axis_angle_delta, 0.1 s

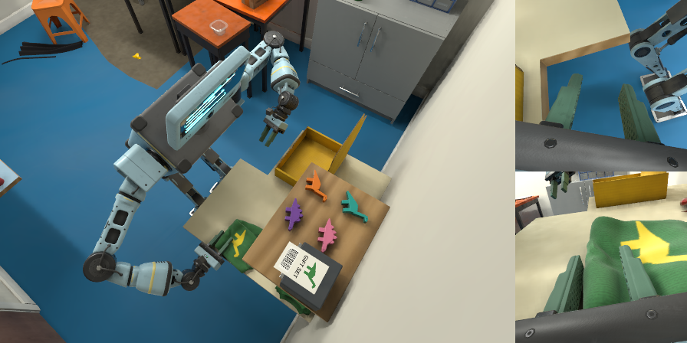R 423 -222 777, 4 100 -2, 99 -3 11, 39. L 298 219 815, -5 -80 -60, -88 32 -35, 40. Base. Camera 742 -372 1936, -30 35 -89, 80 60 -3

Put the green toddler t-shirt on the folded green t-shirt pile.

right position: 0.3 0.0 -0.1; rotation: 0.29 0.96 -0.03 0.5; gripper: 3.3
left position: 0.0 0.0 0.0
base: 0.0 0.0 0.0
